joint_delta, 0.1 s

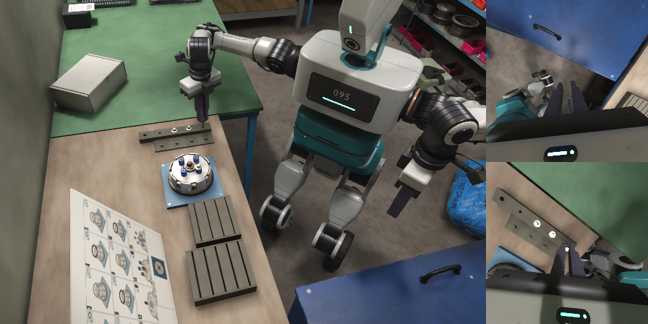R joints -30 80 53 131 -82 113 -40, 276 -403 62, 0 0 -100, -97 24 0, 9. L joints 142 48 -116 102 -55 98 -51, 400 249 206, 0 0 -100, 99 -17 0, 20. Torso joints 278. Base. Camera 989 171 855, -58 -33 -74, -54 84 5

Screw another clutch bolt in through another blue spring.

R531533521473554527491491 L500500500500500500500500
